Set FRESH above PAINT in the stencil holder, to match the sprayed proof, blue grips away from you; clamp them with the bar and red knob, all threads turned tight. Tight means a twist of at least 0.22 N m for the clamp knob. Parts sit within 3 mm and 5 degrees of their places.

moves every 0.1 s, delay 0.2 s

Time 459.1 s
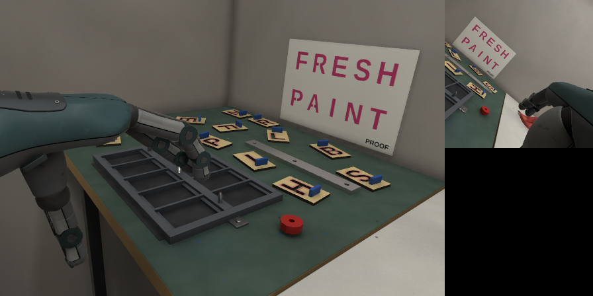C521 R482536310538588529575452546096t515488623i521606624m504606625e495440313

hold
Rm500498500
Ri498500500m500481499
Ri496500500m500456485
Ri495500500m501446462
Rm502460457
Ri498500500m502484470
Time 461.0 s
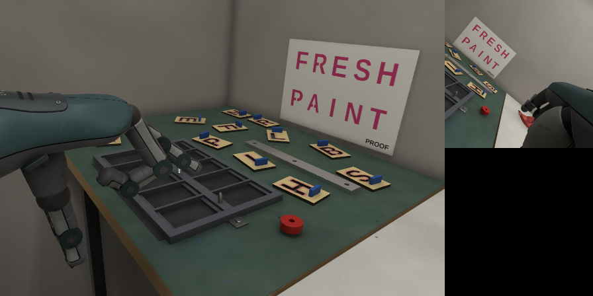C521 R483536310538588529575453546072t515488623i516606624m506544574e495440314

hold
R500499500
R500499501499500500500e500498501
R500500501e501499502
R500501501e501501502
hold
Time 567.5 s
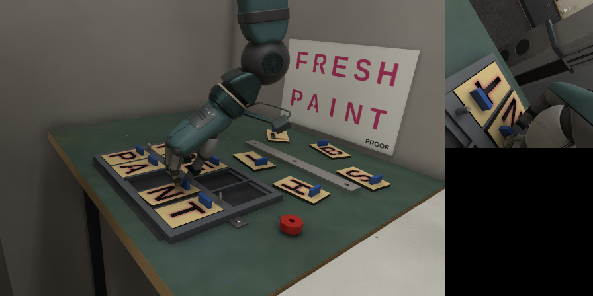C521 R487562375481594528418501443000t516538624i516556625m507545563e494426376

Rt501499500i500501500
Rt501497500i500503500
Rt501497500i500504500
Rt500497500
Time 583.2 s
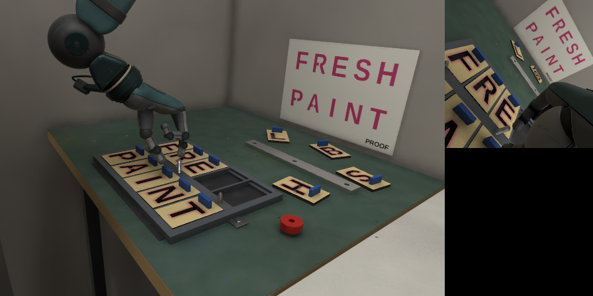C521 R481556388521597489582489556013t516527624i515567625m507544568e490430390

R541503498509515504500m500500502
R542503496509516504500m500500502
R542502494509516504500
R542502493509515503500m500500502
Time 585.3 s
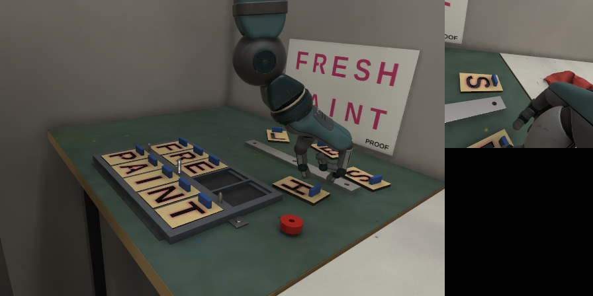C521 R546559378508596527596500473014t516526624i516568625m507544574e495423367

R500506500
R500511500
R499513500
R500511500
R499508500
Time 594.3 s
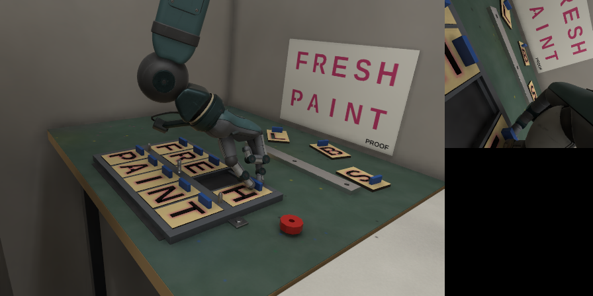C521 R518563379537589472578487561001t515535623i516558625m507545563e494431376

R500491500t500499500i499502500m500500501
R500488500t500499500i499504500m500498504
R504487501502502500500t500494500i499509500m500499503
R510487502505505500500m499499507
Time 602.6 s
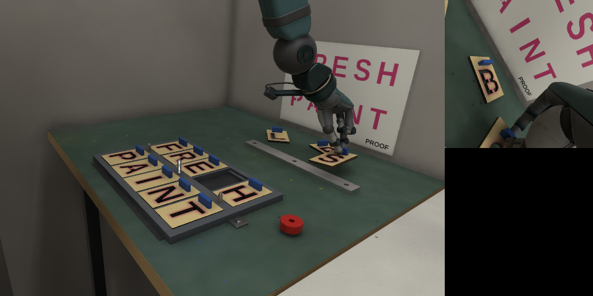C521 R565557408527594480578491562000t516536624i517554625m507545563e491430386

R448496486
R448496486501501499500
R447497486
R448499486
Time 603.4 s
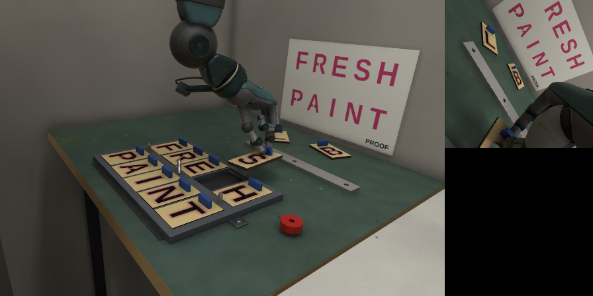C521 R522554395530594482578487561000t516536624i517554625m507545563e491419386

R482508495500500500500
hold
R497501499
hold
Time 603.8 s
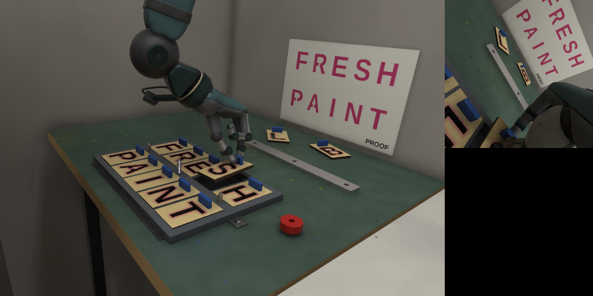C521 R510558392530594483579486560000t516536624i517554625m507545563e491425386

R500500500
hold
R500502499
R500504499499499500500
R500506499
R500506500
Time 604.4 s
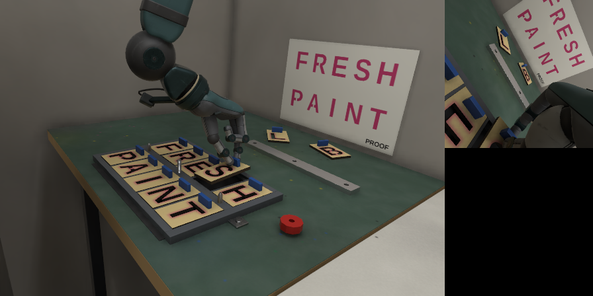C521 R509558391530594483579486560000t516536624i517554625m507545563e491426386

R499505500
R499503500
R499504500
R500505500
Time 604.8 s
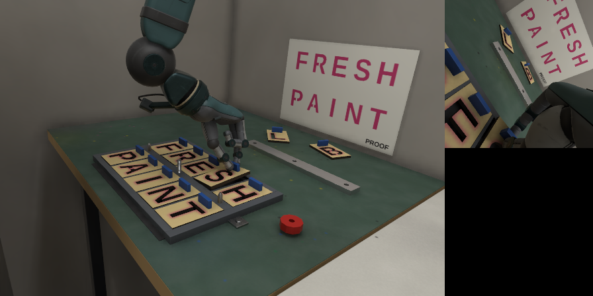C521 R509561391530594482578486561000t516536624i517554625m507545563e491428386

R500505501
hold
R500502500
R501502499
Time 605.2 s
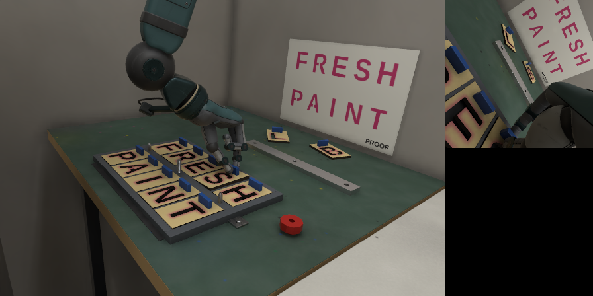C521 R509562391530594482578486561000t515536624i517554625m507545563e491430386

R501502499
Rt501506498i501494498
Rt500502499i500498499
Rt500499500i500501500
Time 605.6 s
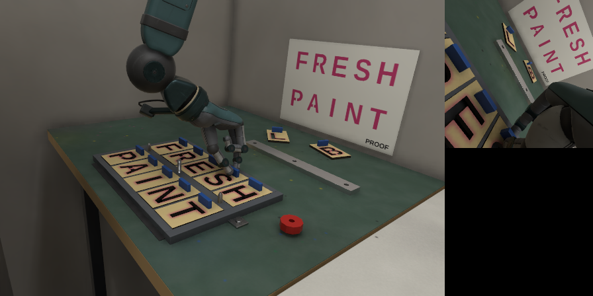C521 R509563391530594482578486561000t515537623i517554625m507545563e491430386

Rt500497500i500503500
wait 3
Rt500498501
hold
Rt501497501
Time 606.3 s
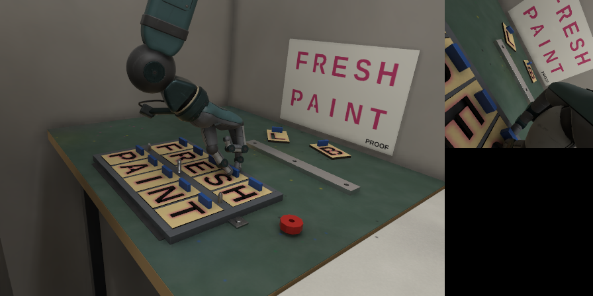C521 R509563391530594482578486561001t515535623i517557625m507545563e491430386

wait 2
R500497500t501497501
R500494500t501496501
R501490500t500499500i499502500m500500502
R500488500i499503500
R500485500m500499507
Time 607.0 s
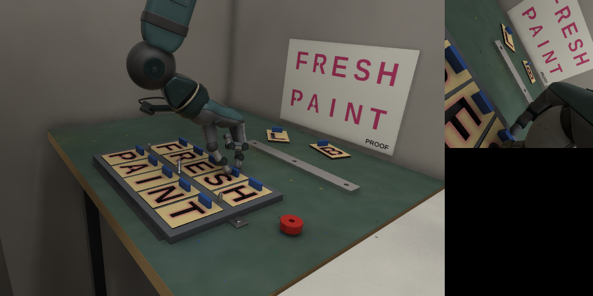C521 R509561391530594482578486561004t516532624i517557625m507545563e491429386

R500486500m500499504
R500491500i499501501
R500496499m500500502
hold
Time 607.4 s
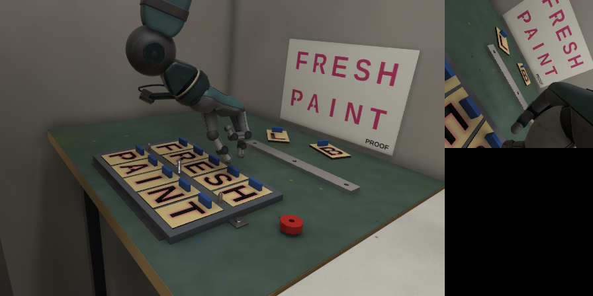C521 R509556391530594482578486561004t516532624i516560625m507543569e491424386

R500500500t499500501m500500502
Rm500500502
Rm500500502
Rt500499500i500503500
Rt500490502i499513502
Rt500474502i499529502m500500501
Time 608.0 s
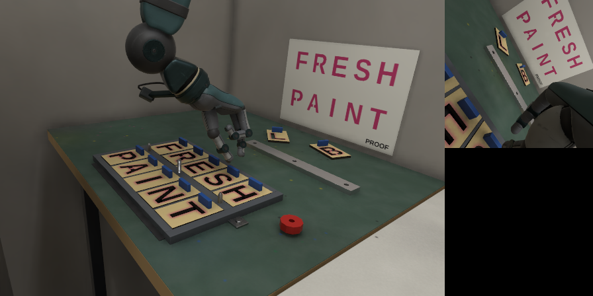C521 R509555391530594482578486561005t515532625i515561626m507543572e491423386

Rt500463499i499536498m499500502
Rt500467496i501529495
Rm500500501
Ri501507498
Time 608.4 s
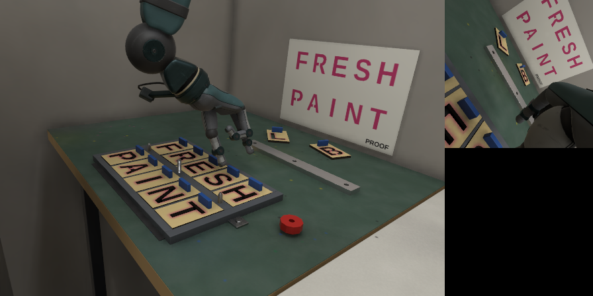C521 R509555391530594482578486561043t515508627i514589628m506543573e491423386

hold
hold
hold
hold
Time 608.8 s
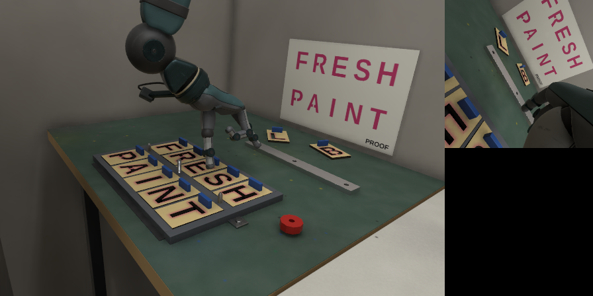C521 R509555391530594482578486561071t515488623i515606623m506543574e491423386

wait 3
R501500500t500501501i500498501
R505500502t501515501i500483499
R511501505500500501500t501517498i500483498
R522502510501500503500t500514496i500487494
R531504515501501505500t500510491i501487484
R539506520501501506500t500511485i501488486
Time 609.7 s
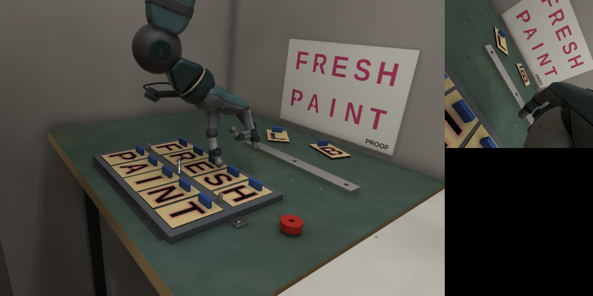C521 R512556393529594482578487561047t516503623i515589623m506543574e491422386

R543508523501500506500t501510489i500497495
R546509525501500506500t499504496i499500500m500500499
R545510526501501506500t500502497i500499498m499500500
R540509524501501506500t499499501i500500499m499500500
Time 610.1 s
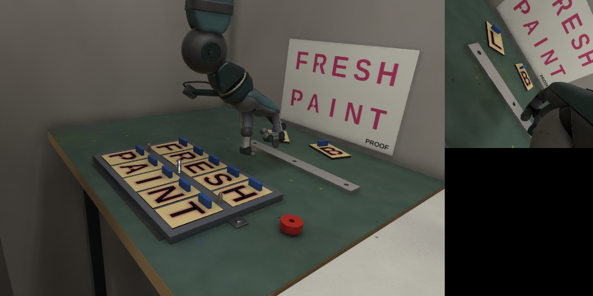C521 R528559401521596483580493560029t516516609i516578610m506543574e490421388

R533507521500500505500t500501500i500498499m500500498
R523505515500500503500t500501498i500499499m501500500
R515503510501500502500t501504497i501497498m501500499
R507502505t500501498i500500499m500500501
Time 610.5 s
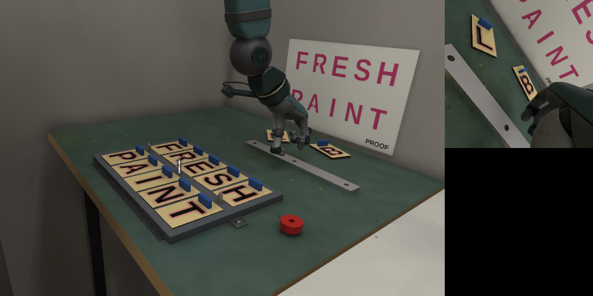C521 R543563411513598483580499560028t515517609i516576609m506543573e490426390

R502500502500500500500
Rt500499500
hold
R500501500
R500504500
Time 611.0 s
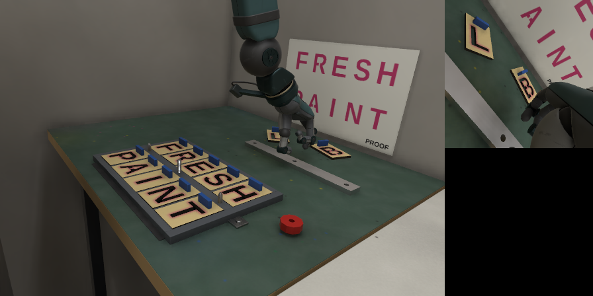C521 R545563413512598483581500559026t516518607i516576607m506543574e489428391

R500508500
R500513500501501500500
R499517500
R500515500
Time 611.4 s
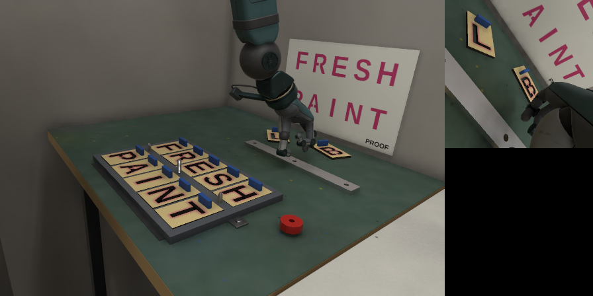C521 R545565413512598483581500559026t516518607i516576607m506543574e489430391

R500511500
R500506500
hold
hold
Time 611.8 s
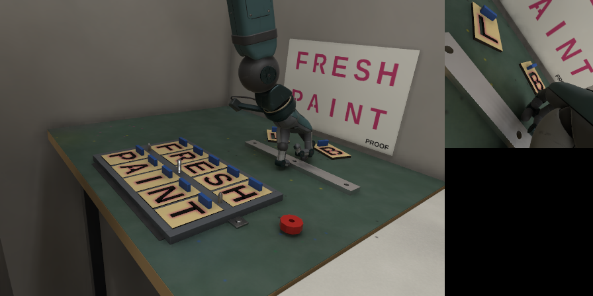C521 R545571413512598484581500558026t516518607i516576607m506543574e489436391

Rt501505500i501495501
hold
Ri501495500
Rt500498500i501495500
Ri500495500
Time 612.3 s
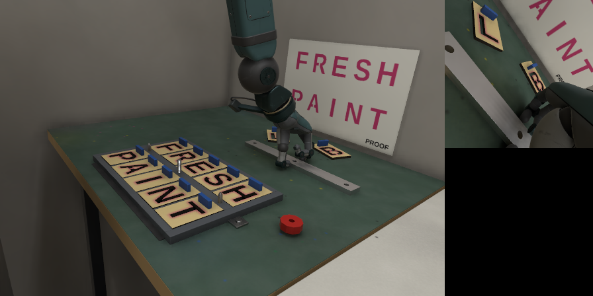C521 R545571413512598484581500558021t517522607i517572608m506543574e489436391

Ri500495500
Ri500495500
Ri500499500
Rt500503499i500498499m500500499
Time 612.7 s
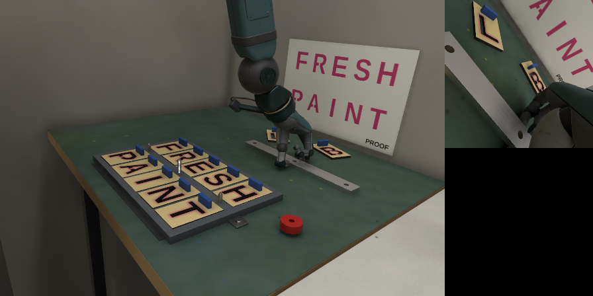C521 R545571413512598484581500558020t517519607i517566608m506543574e489437391

Rt500506498i501496497m500500497
Rt500509498i501493497
R500496500t500507498i501493497m500500497
R500493500i501491497m500500497
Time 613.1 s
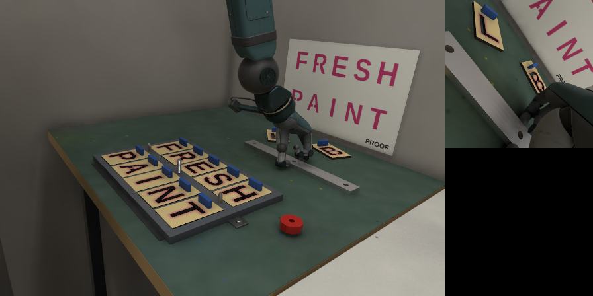C521 R545571413512598484581500558017t517522606i518565607m506543572e489437391

R501490500t500505498i501492497m500500497
R500488500i502490496m500500497
R500485500t500506497m500500497
R500484500i502489495m500500497
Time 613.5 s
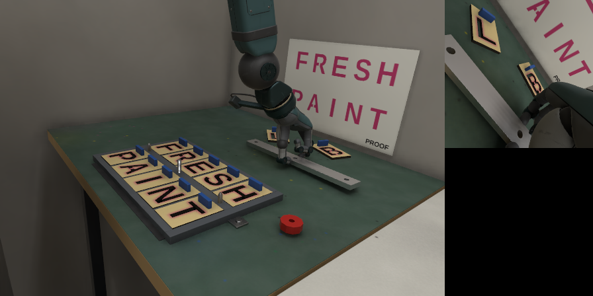C521 R545569413512598484581500558016t517524607i517566608m506543568e489434391

R500489500m500500497
R500495500
Ri502490496m500501498
hold
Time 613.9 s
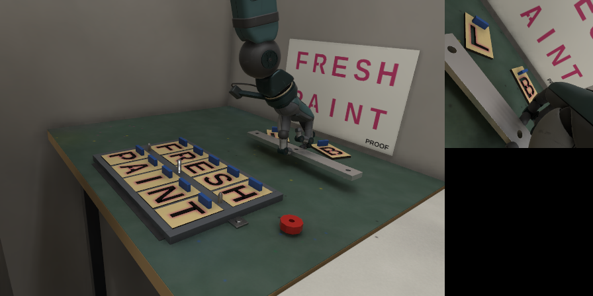C521 R545564413512598484581500558016t518524607i517566608m506544564e489429391

R499499500
R493498500
R485498501
R472497502501499501500
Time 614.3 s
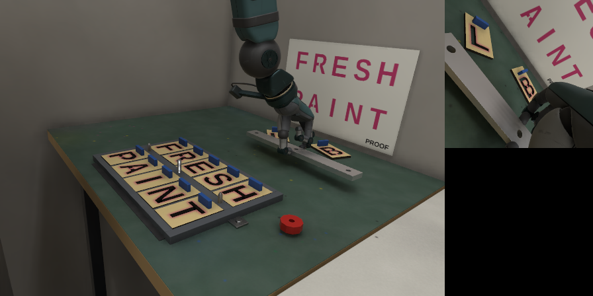C521 R545564413512598484581500558016t518524607i518566609m506545563e489429391

R461496503501499501500
R451495502502499501500
R445494501502499502500
R442494499502498502500
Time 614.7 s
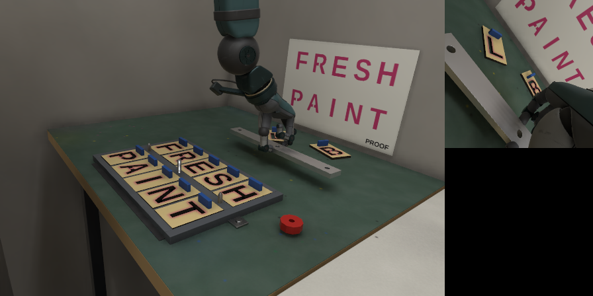C521 R532563413511598485580500559016t518524607i518566609m506545563e489425393

R443495497502498502500
R447496496
R454496496501499502500
R466498497501499501500
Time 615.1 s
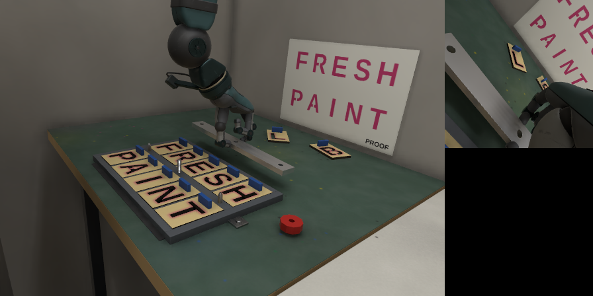C521 R509561412509599488579500561016t518524607i518566609m506545563e486420398

R478500498501499501500
R489500499
hold
hold
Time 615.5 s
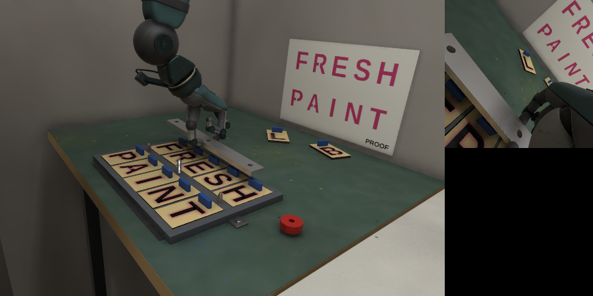C521 R497560410509599490578500562016t518524607i518566609m506545563e485420401

hold
R499498500500501501500
R499499499501502501500
R499504499
R500509500
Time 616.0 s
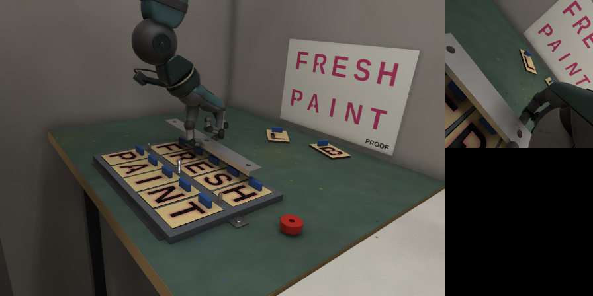C521 R496560410508599490579500562016t518524607i518566609m506545563e484420401

R500509500
R500507500
R500503500
R499502500t499504498i501492496
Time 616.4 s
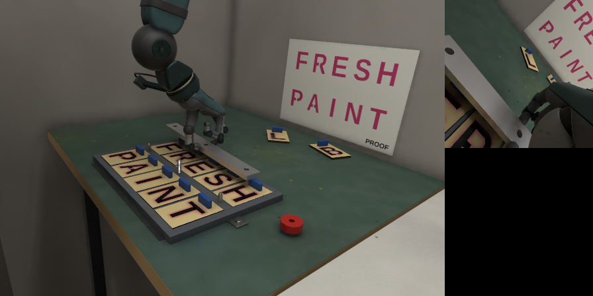C521 R496563410507599490579500561016t518524607i518566609m506545563e485423401

Rt499502499i500497499
Rt500499500i500501500
Rt500496500i500503500
Rt500494501i500505500
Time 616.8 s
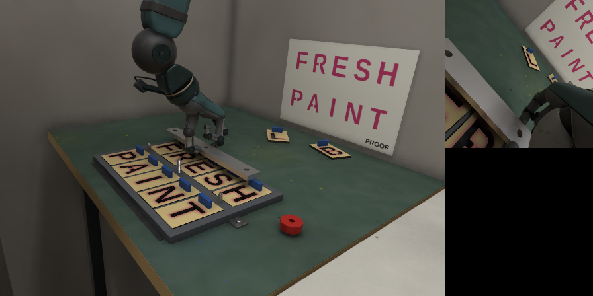C521 R496564410507599491579500561016t517524607i518567609m506545563e485424401

Rt499493499i499508499m500499505
Rt499498499i499506499m500500506
Ri499503499m500500506
R500499500i499500500m500500506
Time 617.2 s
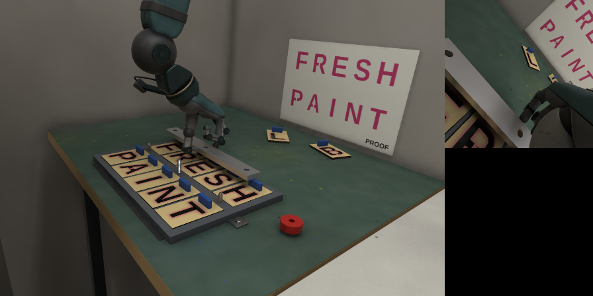C521 R496564410507599491579500561026t517518607i517574608m506544566e485424401

R500494500t500501500m500499505
R499487502
R492480511503501502500m500500502
R487477520505502504500
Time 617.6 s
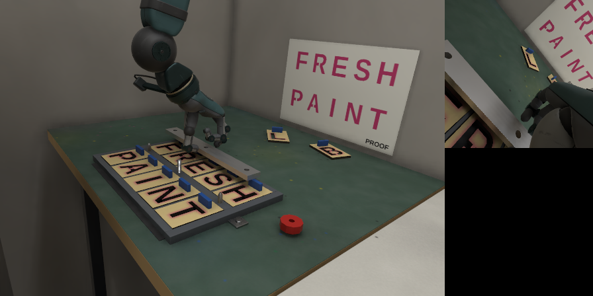C521 R496562410507599491579500561025t517518607i516575608m506543573e485423401

R489484517504502503500
hold
hold
R500500500
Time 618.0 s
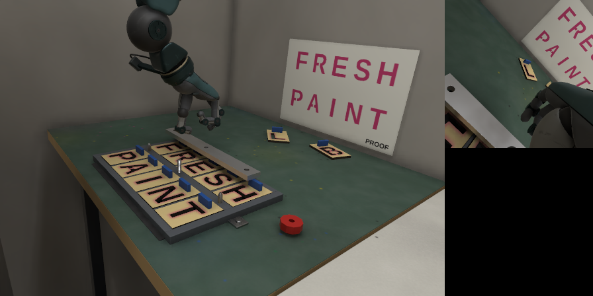C521 R492555415503600495581500559025t516519607i516575608m506543574e481415405

R499500500500500500500
Rt500499503i500503505m500500504
Rt502491512i501513514m499505522
R500500500t500480517i503523516m499528544
